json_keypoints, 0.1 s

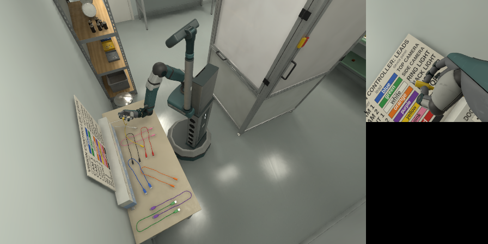R 188 592 330, -39 85 34, 92 32 23, 2, tips 19 34 107, 21 56 108, 7 45 62. Base. Camera -504 871 1283, 31 -44 -84, -82 -58 1
{"arm": {"points": [234.9, 489.1, 289.3, 178.2, 588.2, 327.9, 198.3, 595.3, 333.0], "thumb": [18.8, 33.7, 106.7], "index": [20.9, 56.1, 108.5], "middle": [6.5, 45.2, 62.4]}, "base": [0.0, 0.0, 0.000]}

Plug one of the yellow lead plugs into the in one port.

{"arm": {"points": [242.0, 483.1, 319.5, 185.5, 575.1, 372.7, 203.9, 581.4, 377.7], "thumb": [18.7, 43.2, 101.6], "index": [20.5, 46.7, 102.8], "middle": [6.6, 45.2, 62.8]}}
